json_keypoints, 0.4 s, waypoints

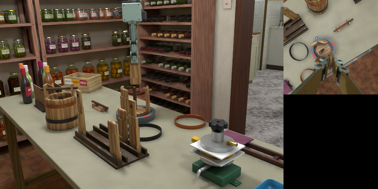R 957 153 1048, -1 1 -100, 56 -83 -2, 11. Base. Camera 173 1146 1243, 58 -76 -28, -80 -59 -4
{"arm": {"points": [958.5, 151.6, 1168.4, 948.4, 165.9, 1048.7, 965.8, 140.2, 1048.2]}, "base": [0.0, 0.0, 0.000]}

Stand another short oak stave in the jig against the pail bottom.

{"arm": {"points": [963.8, 140.7, 1086.5, 958.7, 149.4, 966.4, 968.9, 131.8, 966.5]}, "base": [0.2, -0.2, 0.000]}
